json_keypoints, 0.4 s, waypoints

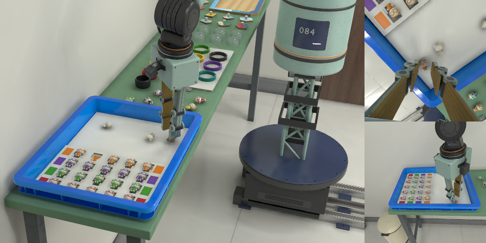R 922 -309 62, -10 -6 -99, -69 -71 11, 31. Camera 2162 66 847, -83 -23 -51, -28 96 3
{"arm": {"points": [934.2, -302.1, 180.8, 939.5, -290.9, 58.7, 904.0, -327.4, 64.6]}}

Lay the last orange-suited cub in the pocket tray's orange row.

{"arm": {"points": [932.0, -309.9, 177.2, 925.4, -284.1, 57.5, 912.7, -333.5, 58.4]}}
